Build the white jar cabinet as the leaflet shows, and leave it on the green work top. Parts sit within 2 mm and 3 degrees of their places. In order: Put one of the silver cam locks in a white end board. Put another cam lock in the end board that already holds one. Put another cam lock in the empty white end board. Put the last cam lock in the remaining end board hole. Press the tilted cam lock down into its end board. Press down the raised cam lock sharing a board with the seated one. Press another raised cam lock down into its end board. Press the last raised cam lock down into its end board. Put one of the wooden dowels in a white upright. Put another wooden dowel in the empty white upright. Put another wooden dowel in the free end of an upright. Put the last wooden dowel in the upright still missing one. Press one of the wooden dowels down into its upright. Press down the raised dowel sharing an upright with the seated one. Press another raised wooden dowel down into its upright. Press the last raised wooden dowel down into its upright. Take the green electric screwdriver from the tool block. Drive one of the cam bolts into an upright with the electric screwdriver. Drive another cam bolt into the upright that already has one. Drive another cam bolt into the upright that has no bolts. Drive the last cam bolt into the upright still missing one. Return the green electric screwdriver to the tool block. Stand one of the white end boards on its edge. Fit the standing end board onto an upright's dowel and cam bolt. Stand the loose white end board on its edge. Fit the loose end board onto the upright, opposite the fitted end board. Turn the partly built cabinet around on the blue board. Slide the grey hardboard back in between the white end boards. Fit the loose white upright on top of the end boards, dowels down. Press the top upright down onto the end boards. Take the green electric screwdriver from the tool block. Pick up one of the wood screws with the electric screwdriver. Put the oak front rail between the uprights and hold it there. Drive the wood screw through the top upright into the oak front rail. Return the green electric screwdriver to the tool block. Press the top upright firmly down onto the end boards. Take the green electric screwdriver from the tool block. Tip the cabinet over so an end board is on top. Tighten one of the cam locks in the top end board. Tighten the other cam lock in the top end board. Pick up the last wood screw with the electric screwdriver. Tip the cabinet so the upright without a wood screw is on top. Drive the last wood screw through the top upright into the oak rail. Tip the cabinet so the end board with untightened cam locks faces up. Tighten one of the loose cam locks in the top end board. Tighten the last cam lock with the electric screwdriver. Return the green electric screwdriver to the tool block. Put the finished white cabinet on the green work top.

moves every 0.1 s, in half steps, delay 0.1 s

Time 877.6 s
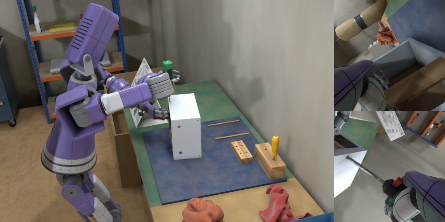C529 R503696685596507527472506596000t516546620i520559621m505548623r488560622e486658584 L490745682600508500500499600034t515479624i518430625m504430624r487430621e388703743

L503500500497490500500
L503498500499490502500
L503500500500490500500
L503500500498492499500
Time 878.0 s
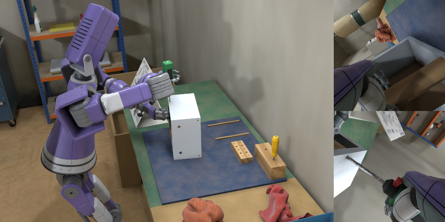C529 R503696685596507528472506596000t516546620i520559621m505548623r488560622e486658584 L490745682600509505495499600034t514479624i518430625m504430624r488430621e386706742

L503500500498494499500
hold
Lt507446471
hold
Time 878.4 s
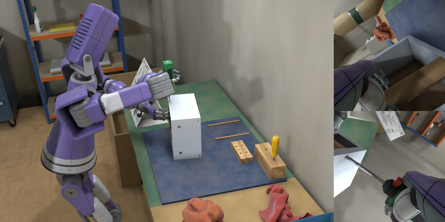C529 R503696684596507527473506596000t516546620i520559621m505548623r488560622e486658584 L490745682599508507493499600034t514479624i518430625m504430625r488429621e385708741

hold
hold
hold
hold
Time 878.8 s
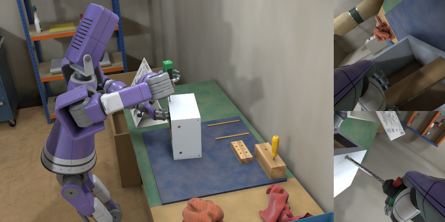C529 R503696684596507527473506596000t516546620i520559621m505548623r488560622e486658584 L490745682599508507493499600034t514479624i518430625m504429625r488429621e385708741

hold
hold
R500500500 L503498500498494499500
L503498500498492499500
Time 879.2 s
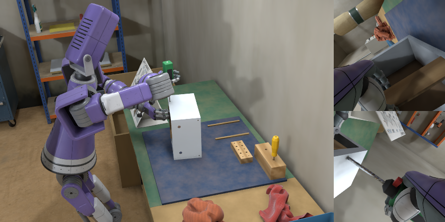C529 R503696684596507527473506596000t516546620i520559621m505548623r488560622e486658584 L490745682599508507493499600034t514479624i518430625m504429625r488429621e385708741

L503498500500492500500
L503498500500492500500
L503498500498490499500
L503500500498490499500e478534479
